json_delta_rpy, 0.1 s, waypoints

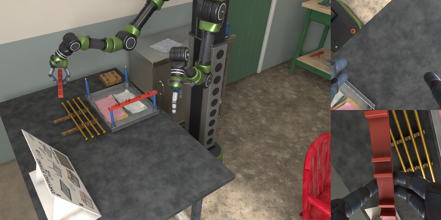R 802 -147 1076, 15 0 -99, -94 30 -14, 17, tips 0 -17 145, 12 17 147, -12 17 146. L 404 374 1077, 0 0 -100, 71 71 0, 113, tips 0 66 146, 12 -64 146, -12 -64 147. Base. Camera 1105 1302 1918, -45 -66 -61, -82 57 0

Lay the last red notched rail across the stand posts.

{"right": {"position": {"x": -43.7, "y": -19.6, "z": -8.4}, "rotation": {"roll": 0.6, "pitch": 0.4, "yaw": -4.8}, "grip": 0.02, "thumb": {"thumb_x": 0.0, "thumb_y": 17.0, "thumb_z": -7.7}, "index": {"index_x": 0.0, "index_y": -15.3, "index_z": -6.4}, "middle": {"middle_x": 0.0, "middle_y": -15.5, "middle_z": -6.6}}, "left": {"position": {"x": 0.2, "y": 0.0, "z": 0.1}, "rotation": {"roll": -0.4, "pitch": -0.4, "yaw": 0.0}, "thumb": {"thumb_x": 0.0, "thumb_y": -1.0, "thumb_z": 0.0}, "index": {"index_x": 0.0, "index_y": 0.4, "index_z": 0.9}, "middle": {"middle_x": 0.0, "middle_y": -0.5, "middle_z": -0.1}}, "base": {"forward": 0.0, "left": 0.1, "turn_left": 0.0}}
